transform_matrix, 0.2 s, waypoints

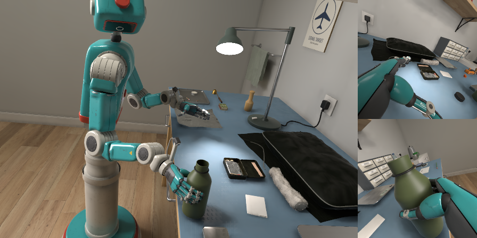R 334 -438 84, 96 -15 -24, -14 -99 6, 53, tips 10 3 83, 14 66 81, 3 66 83, -8 66 81, -19 66 68. L 357 -88 113, 9 -97 -24, -100 -8 -6, 63, tips 10 25 69, 13 -89 70, 3 -88 71, -8 -88 68, -20 -83 55. Camera 202 -912 481, 11 90 -42, 99 -6 12
right matrix: 0.248 -0.139 0.959 0.334 0.022 -0.989 -0.149 -0.438 0.969 0.057 -0.242 0.084; gripper: 0.053; thumb: 0.010 0.003 0.083; index: 0.014 0.066 0.081; middle: 0.003 0.066 0.083; ring: -0.008 0.066 0.081; little: -0.019 0.066 0.068
left matrix: -0.035 -0.996 0.086 0.357 -0.247 -0.075 -0.966 -0.088 0.968 -0.055 -0.243 0.113; gripper: 0.063; thumb: 0.010 0.025 0.069; index: 0.013 -0.089 0.070; middle: 0.003 -0.088 0.071; ring: -0.008 -0.088 0.068; little: -0.020 -0.083 0.055

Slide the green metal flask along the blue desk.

right matrix: 0.248 -0.139 0.959 0.335 0.021 -0.989 -0.148 -0.429 0.969 0.057 -0.242 0.101; gripper: 0.038; thumb: 0.013 0.047 0.071; index: 0.013 0.036 0.080; middle: 0.004 0.053 0.083; ring: -0.008 0.058 0.082
left matrix: -0.035 -0.996 0.086 0.357 -0.246 -0.075 -0.966 -0.088 0.969 -0.055 -0.243 0.113; index: 0.014 -0.089 0.070; little: -0.021 -0.083 0.055
